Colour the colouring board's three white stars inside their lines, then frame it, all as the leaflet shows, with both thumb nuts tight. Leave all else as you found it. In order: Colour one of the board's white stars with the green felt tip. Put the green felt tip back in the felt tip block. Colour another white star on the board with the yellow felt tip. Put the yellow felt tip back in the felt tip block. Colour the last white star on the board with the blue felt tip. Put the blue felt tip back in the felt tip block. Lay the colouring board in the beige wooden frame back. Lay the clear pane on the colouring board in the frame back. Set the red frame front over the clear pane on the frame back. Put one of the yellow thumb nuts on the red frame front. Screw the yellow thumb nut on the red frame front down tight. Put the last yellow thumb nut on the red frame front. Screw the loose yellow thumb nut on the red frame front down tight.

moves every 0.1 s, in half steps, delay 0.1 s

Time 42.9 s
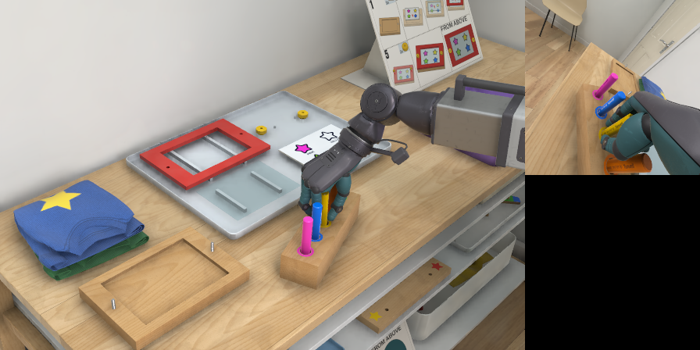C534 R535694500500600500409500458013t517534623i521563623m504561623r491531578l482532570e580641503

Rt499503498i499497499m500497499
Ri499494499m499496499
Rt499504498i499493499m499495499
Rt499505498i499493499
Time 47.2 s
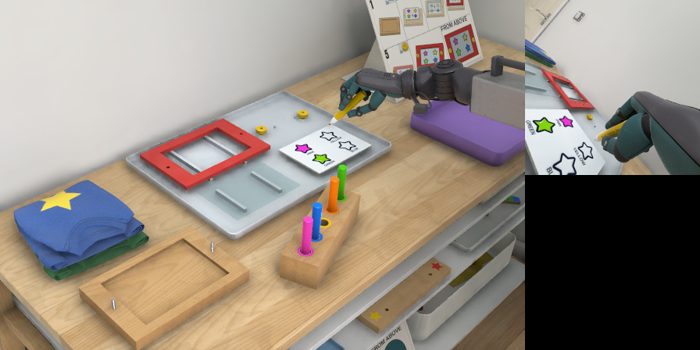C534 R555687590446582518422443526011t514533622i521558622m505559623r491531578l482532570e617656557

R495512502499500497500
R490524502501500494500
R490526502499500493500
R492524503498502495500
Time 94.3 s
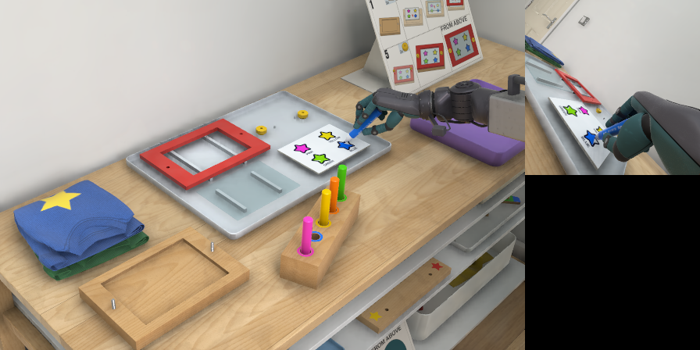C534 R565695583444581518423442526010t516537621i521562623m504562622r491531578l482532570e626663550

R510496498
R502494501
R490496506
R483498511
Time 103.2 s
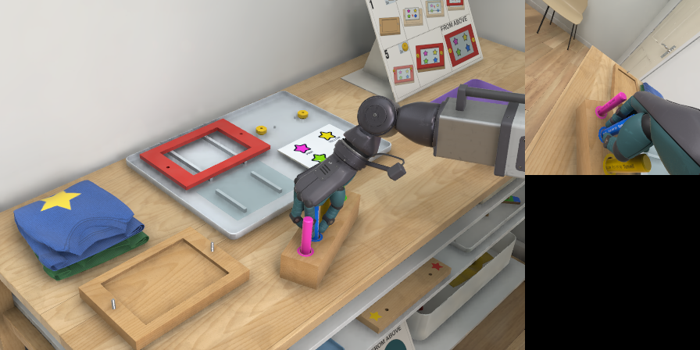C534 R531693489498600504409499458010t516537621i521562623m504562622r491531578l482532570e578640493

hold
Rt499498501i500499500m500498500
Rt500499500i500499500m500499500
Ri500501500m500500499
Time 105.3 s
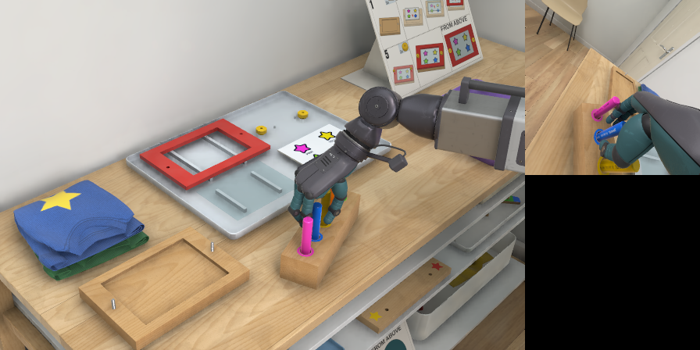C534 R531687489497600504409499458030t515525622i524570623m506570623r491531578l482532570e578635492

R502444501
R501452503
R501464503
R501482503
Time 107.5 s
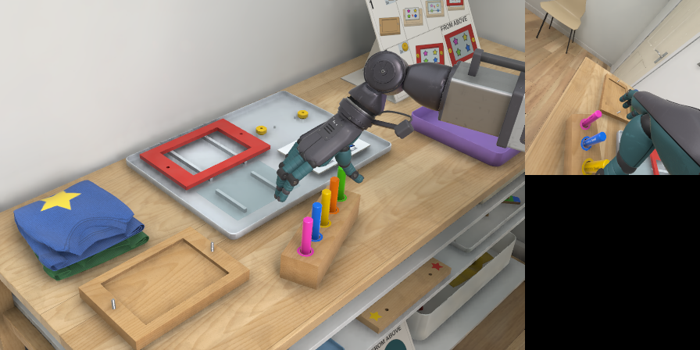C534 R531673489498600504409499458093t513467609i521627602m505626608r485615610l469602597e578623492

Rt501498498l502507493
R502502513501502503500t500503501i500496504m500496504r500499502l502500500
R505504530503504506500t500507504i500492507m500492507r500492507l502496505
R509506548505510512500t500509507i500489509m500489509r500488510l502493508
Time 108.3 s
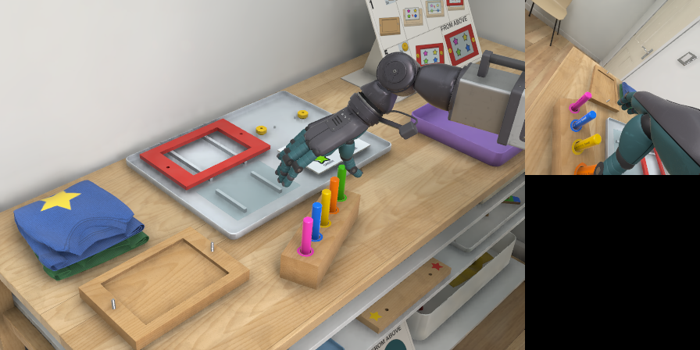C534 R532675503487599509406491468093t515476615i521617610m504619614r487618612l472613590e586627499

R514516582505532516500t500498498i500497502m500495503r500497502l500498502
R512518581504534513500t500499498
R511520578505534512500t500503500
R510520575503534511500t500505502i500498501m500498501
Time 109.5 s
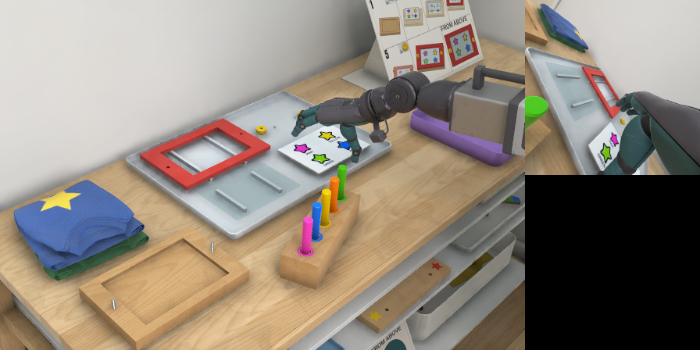C534 R539688552488596527411477540093t515481617i522614613m504615617r487616613l471611592e591642516

R506528571500532482500
R506530571502530479500
R506532571503528477500
R507530565501524476500
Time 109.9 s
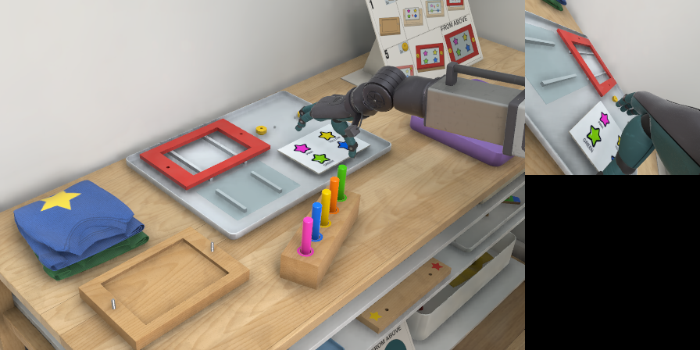C534 R541694567506596528421488560093t515480617i521614613m504615617r487616613l471611592e582645525

R506526557500518478500
R505522546501514480500
R504518536501510485500
R501512523502506492500
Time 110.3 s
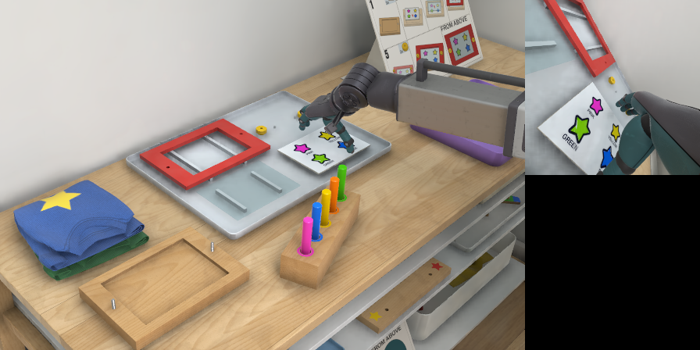C534 R543700579525593526429500571093t515480617i521614613m504615617r487616613l471611592e572648534

hold
hold
hold
hold
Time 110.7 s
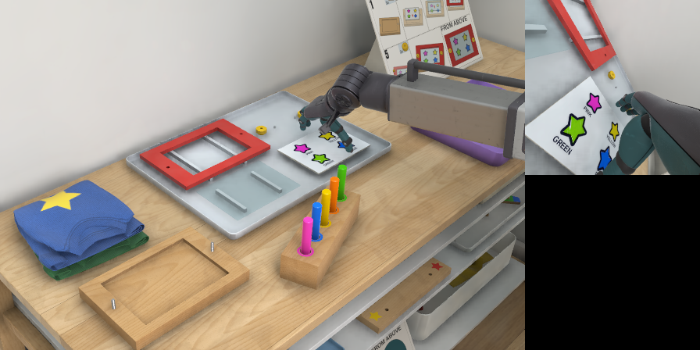C534 R543702582529592526431501572093t515480617i521614613m504615617r487616613l471611592e569650536

Rt500498499i500501499m500501499r500501499l500501499
Rt500494498i500504496m500505497r500505497l500504496
Rt500494498i500506495m500506496r500506496l499505495
hold
Rt500498499m500502498
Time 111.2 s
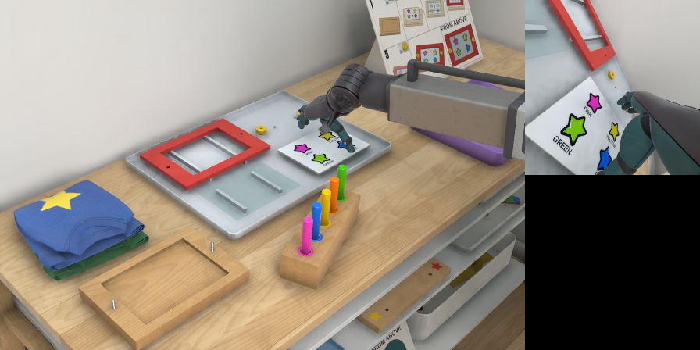C534 R543701582529592526431501572093t515475615i522619609m504620614r487621610l471615588e569650536

Rt500498499
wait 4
R503514499498498499500
R504528497
R502530496
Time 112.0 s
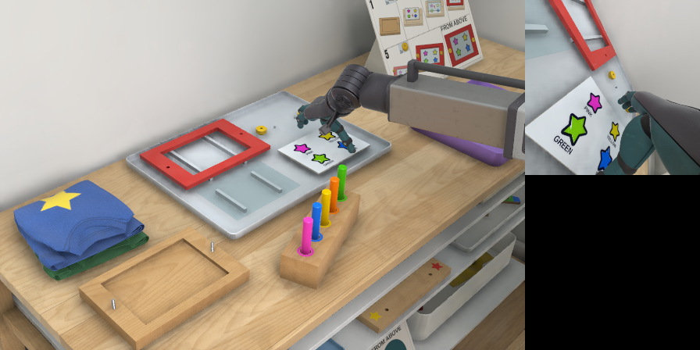C534 R544703582529592526431502572093t515473614i522620608m504621612r487622609l470616587e570650536

R501524498500498500500
R500518500
R501514503
R501510503
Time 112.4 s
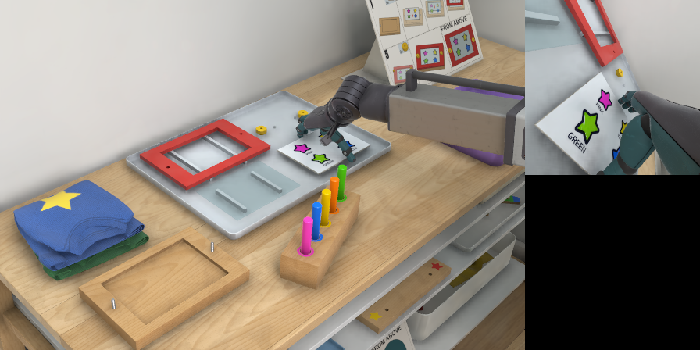C534 R544708581529592526430502571093t515473614i522620608m504621612r487622609l470616587e570655536

R502504501
hold
hold
hold
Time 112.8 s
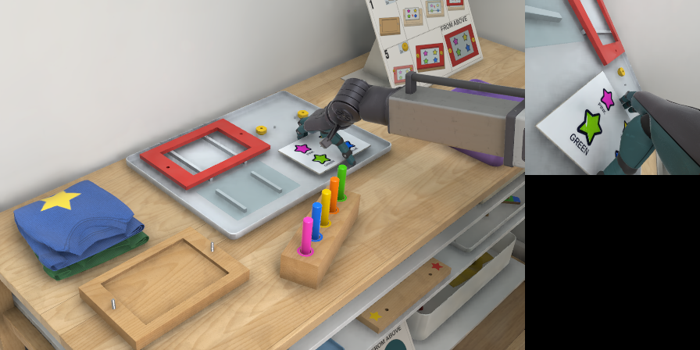C534 R544709581529592526430502571093t515473614i522620608m504621612r487622609l470616587e570656536

Rt500502501i500498501m500498501r500498502l501498502
Rt500507503i500495504m500495504r500494504l501495505
Rr500494504
Rt501500500i500501499m500495503r500494504l500495504
Ri500497501m500499500r500495503l500496503
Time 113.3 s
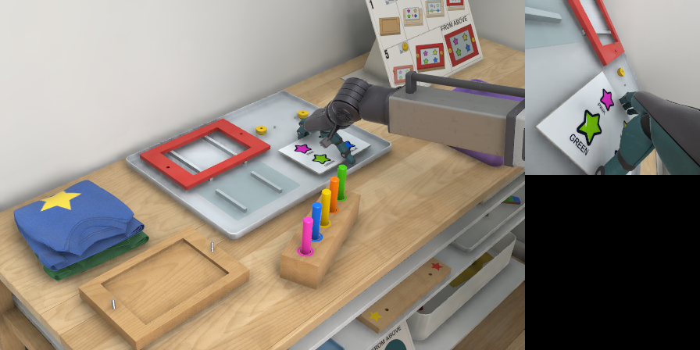C534 R544709581529592526430502571093t514474614i521619610m504618616r487616613l471611591e570656536

Rt501503502i500494503m500499500
Rt500506503r500499500
Rm500499501
Rt499504502
Rm500498500r501500500
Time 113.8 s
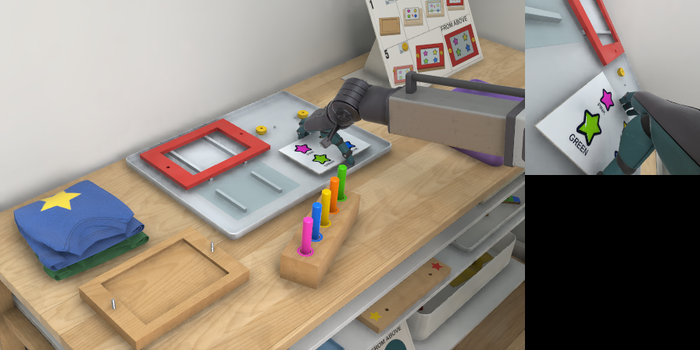C534 R544709581529592526430502571093t515476616i521618610m504617616r487615614l471608594e570656536

Rt499502501
R499500502
R499492502
R501482503
R502470501
R501462498
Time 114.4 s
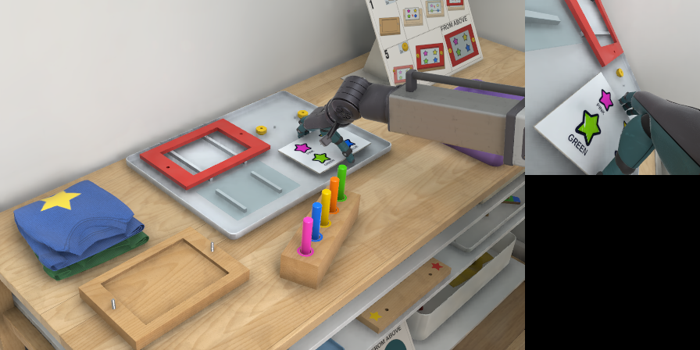C534 R544707581529592526430502571093t515476616i522618610m504617615r488615614l471608594e570654536

R499458481501500498500
R498460465t499501500m500498501
R499472454
R498484447501500498500
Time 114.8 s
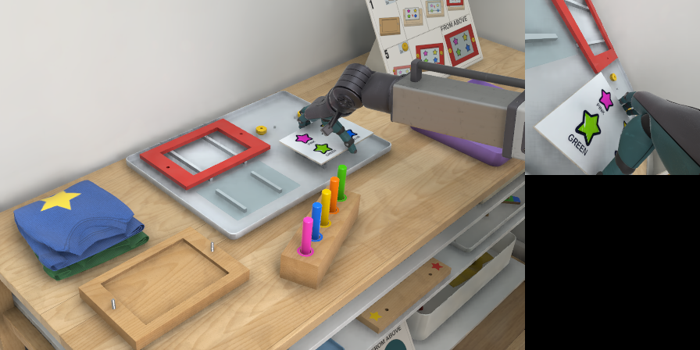C534 R544699577530592526430502571093t515476616i522618610m504617615r488615614l471608594e570647532

R499490454
R500492466
R500494482
R500498496
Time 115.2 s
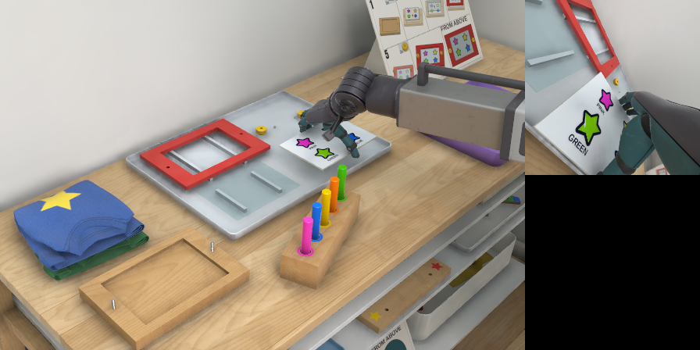C534 R544696567530591527430502571093t515476616i522618610m504617616r488615614l471608594e570645523

hold
hold
hold
B503506500
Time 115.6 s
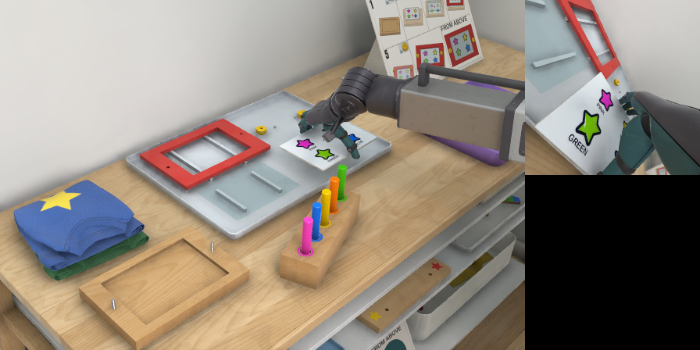C534 R543696567530591527430502571093t515476616i522618610m504617616r488615614l471608594e570645522

B507516500
B512528500
B517537500
B521546500
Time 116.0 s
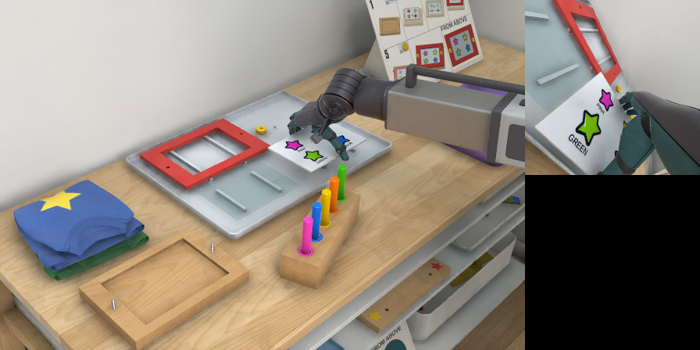C534 R535696564530592527430502571093t515476616i522618610m504617616r488615614l471608594e564645520

B524552500
B526556500
B527558499
B526557499
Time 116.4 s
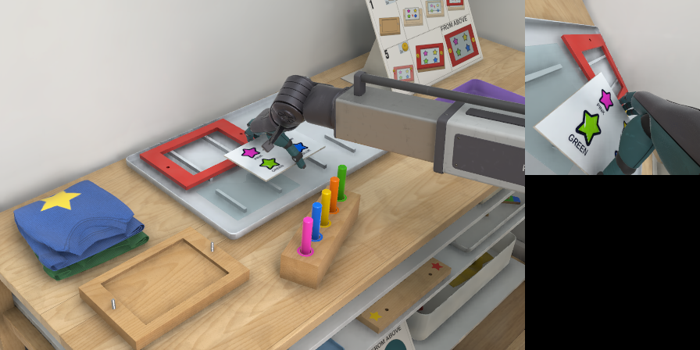C534 R511696555530591527430502571093t515476616i522618610m504617616r488615614l471608594e541645512

Rm500497501r500498501 B524554500
B522548500
B519540500
B514531500
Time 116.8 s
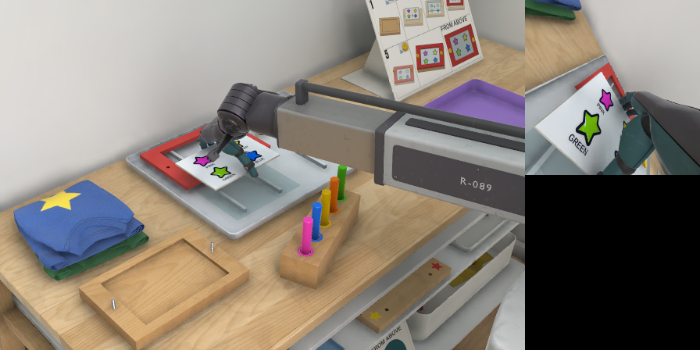C534 R487696547531591527430502571093t515476616i522618610m504616616r488614614l471608594e517645504

B509520500
B504509500
hold
hold
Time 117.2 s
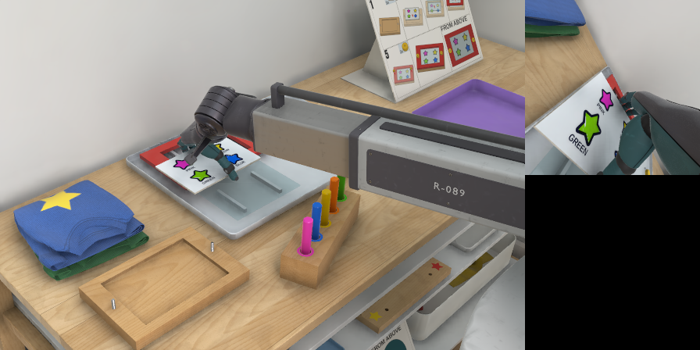C534 R480696545531591527430502571093t515476616i522618610m504616616r488614614l471608594e507645500

hold
hold
hold
hold
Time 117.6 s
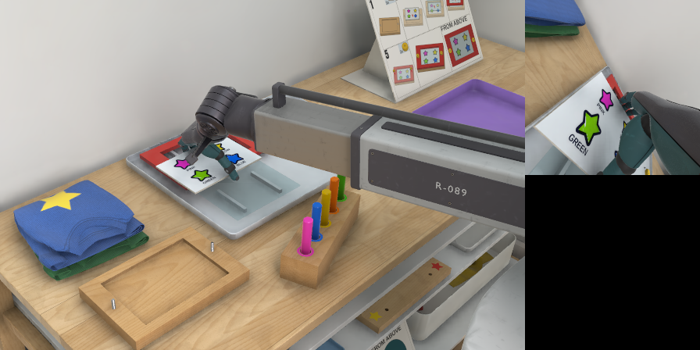C534 R480696544530591527430502571093t515476616i522618610m504616616r488614614l471608594e507645500

R502496483
R503492459501500498500
R505488439
R504486428503502499500
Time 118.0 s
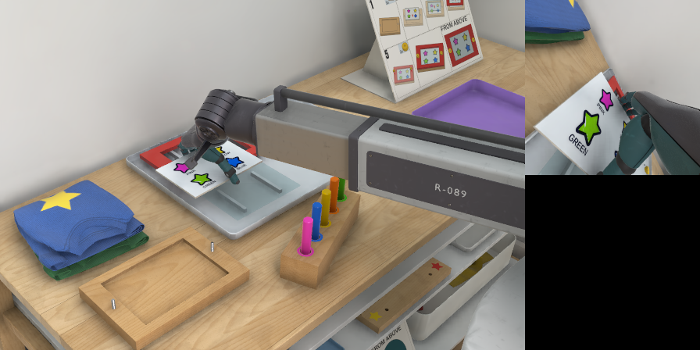C534 R481695538531591527430502571093t515476616i522618610m504616616r488614614l471608594e507644496

R503484413504502497500
R503484404
R503484404502500496500
R503484404502500496500
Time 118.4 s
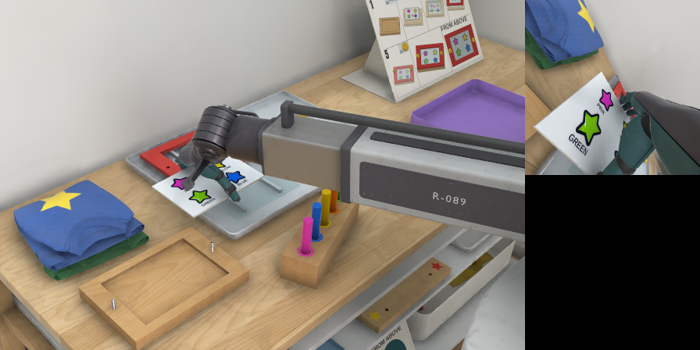C534 R482691519532590529430501572093t515476616i522618610m504616616r488614614l471608594e509642479

R501486403
R503488404501500498500
R503490413
R501492426499502497500
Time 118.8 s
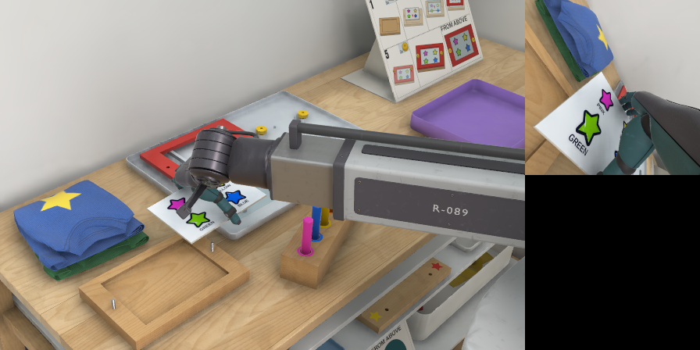C534 R482688498533589531430501572093t515476616i522618610m504616616r488614614l471608594e510639460

R500494444499502497500
R501494460
R501496480
hold
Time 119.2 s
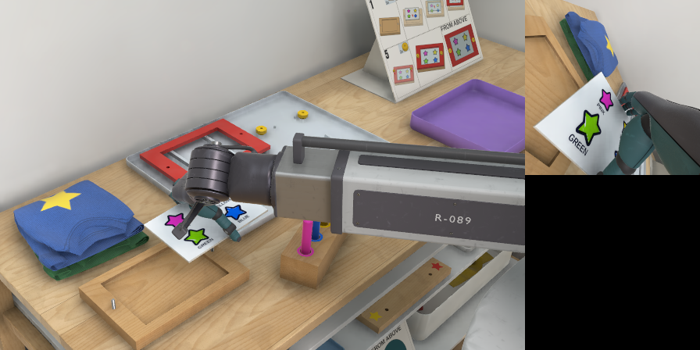C534 R483687486535588531431501572093t515476616i522618610m504616616r488614614l471608594e511638448

hold
hold
hold
R489506492501500498500
R477512479502498496500
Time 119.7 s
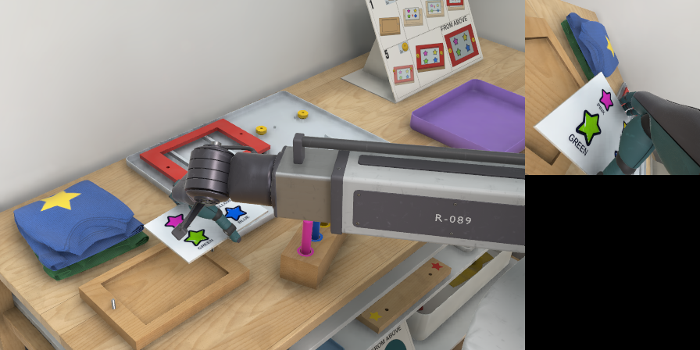C534 R482687486535588531431502572093t515476616i522618610m504616616r488614614l471608594e511638448

R467518469505498496500
R460522463505498494500
R457524457505498494500
R454526453505498494500
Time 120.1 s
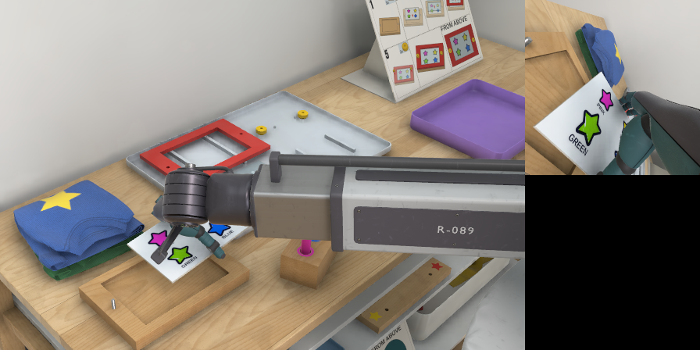C534 R475691478538586535430502571093t515476616i522618610m504616616r488614614l471608594e503642441

R460526461505500494500
R468528470503500495500
R478526482
R489522492
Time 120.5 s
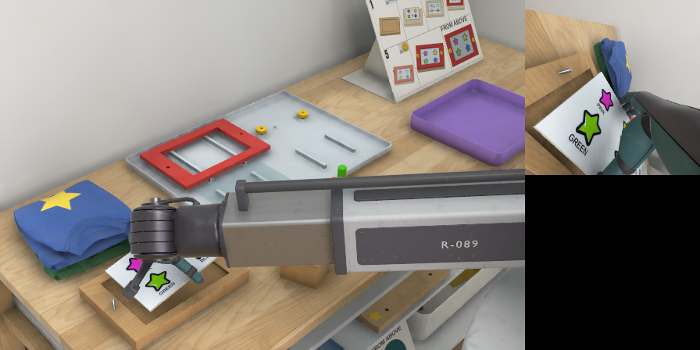C534 R467697470541583538430502571093t515476616i522618610m504616616r488614614l471608594e493648433

R496512498
R500504500
hold
hold
hold
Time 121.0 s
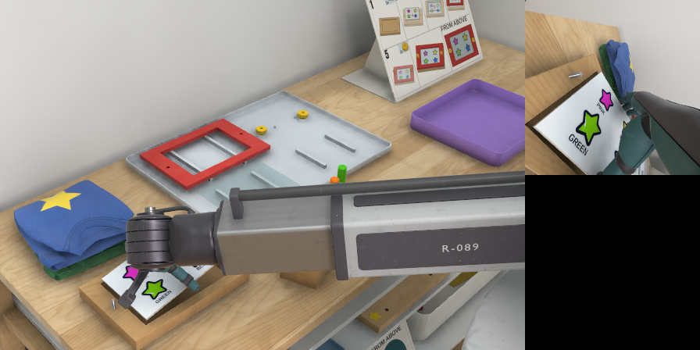C534 R466699469541583538430502571093t515476616i522618610m504616616r488614614l471608594e491651431

R501504503
R501508503
R501508503502498501500
R501508503
R500508500500500500500
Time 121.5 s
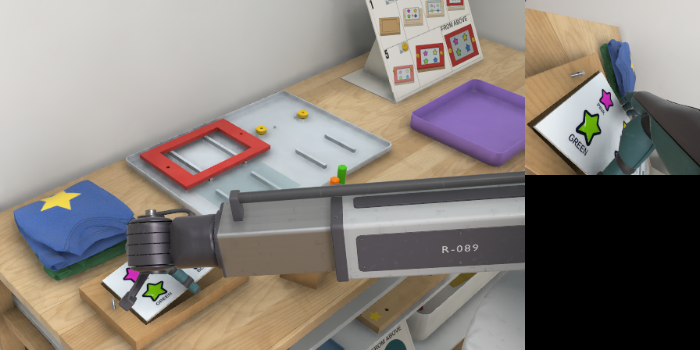C534 R466701469541583539429502571093t515476616i522618610m504616616r488614614l471608594e492652431

R497508501
R496506498
R496504498
hold
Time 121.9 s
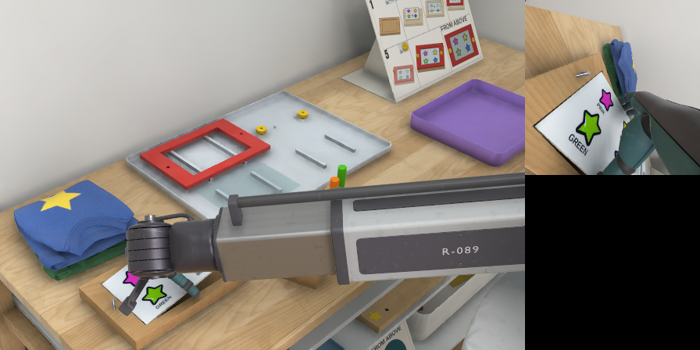C534 R466703469541583539429502571093t515476616i522618610m504616616r488614614l471608594e491653431

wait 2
Ri500497501m500499500r501499500
Rt501500500i501500500m500499500r500499500
Rt500499500i500501500m500501500r500501500l500501500
Rt500498499i500501499m500501499r500501499l500501499
Rt500498499i500501499m500501499r500502499l500502499
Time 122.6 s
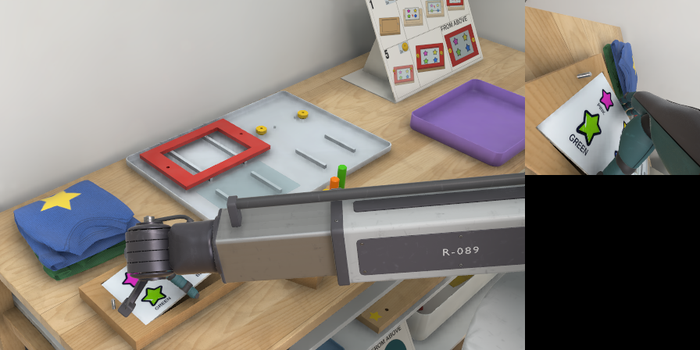C534 R466703469541583539429502571093t515475616i522619610m504617615r488615614l471609593e491654431

Rt500497498i500503497m500504496r500506496l500504496
Rt500495495i500505496m500507495r500507495l499509492
Rt500496495i500503497r500507495l499508492
Rr500505495l499506494
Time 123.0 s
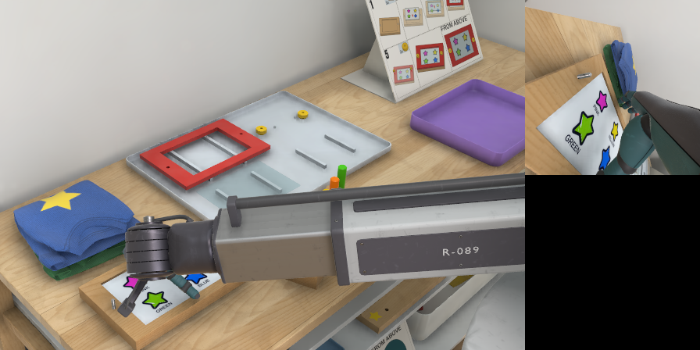C534 R465703469541583539429502571093t515470612i522623606m504623611r488621609l471615587e491654431

hold
Rm500501499
Rr500501500
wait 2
R499484502
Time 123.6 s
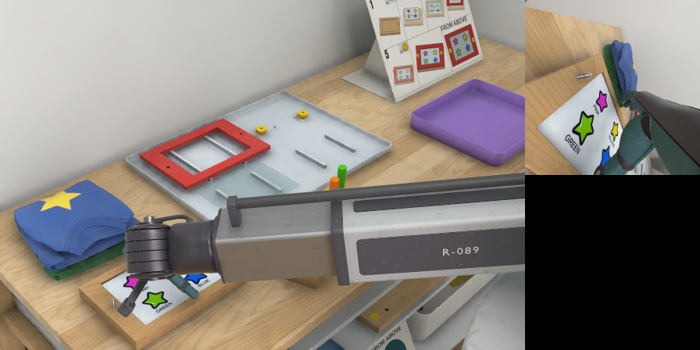C534 R466703469541583539429502571093t515469609i522623605m504625609r488626606l470619583e491654431

R501466503
R502456501
R502454501
R499462502
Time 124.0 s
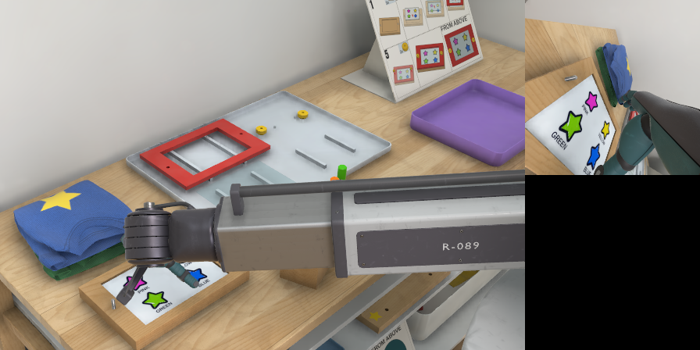C534 R466695469541583539429502571093t515469609i522623605m504625609r488626606l470619583e491648431

R499470502
R501484503
hold
hold
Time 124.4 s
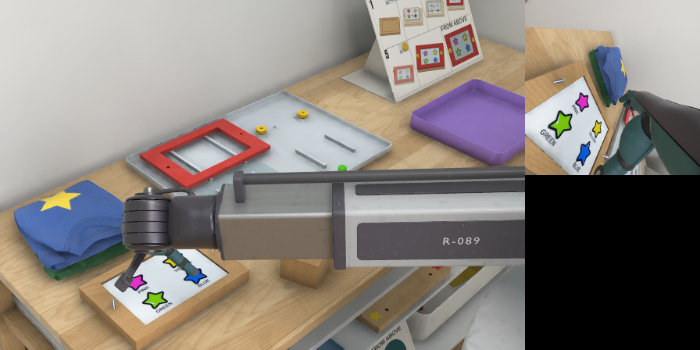C534 R466690469541583539429502571093t515469609i522623605m504625609r488626606l470619583e491643431

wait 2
R504498513497500505500t500503502i499497502m500497503r500495503l501497504
R509496530496498512500t500505505i499494505m500493505r500494505l501496505
R516496542495498518500t500510507i500491507m500495504l501495505
R520496551492498523500t500505504i500496503m500495504r500496503l501495505
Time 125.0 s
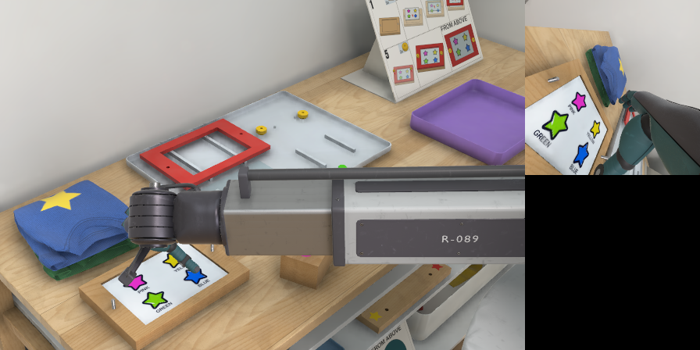C534 R466690471537585538429500570093t515471611i521621607m504622612r488622609l471616586e494642433

R524496562490496528500i500496503m500496503r500495503l501496504
R530496572490496531500t500501500m500496503
R536498582492496532500
R542502588494496533500t500502500
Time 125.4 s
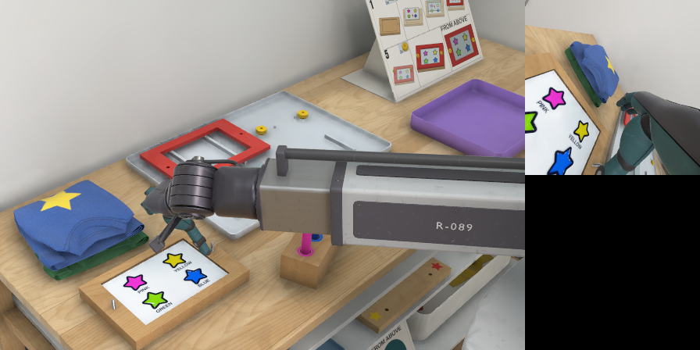C534 R471689484519593532428491569093t515478617i521614612m504616616r488616613l472611591e508641446

R547504590495496527500t500504502i500496502m500498501
R550506590499498520500t500501500i500499500m499500500
R550510590i500501500m500501500
R549514587501502498500
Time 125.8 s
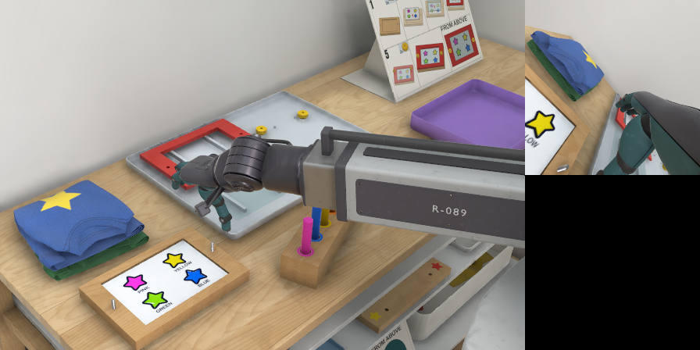C534 R480690503499596529429479568093t515481617i521612614m504614617r488615613l472611592e525643463

R550518585501504489500
R548522584500504482500
R547526579499504477500
R544530575498504474500
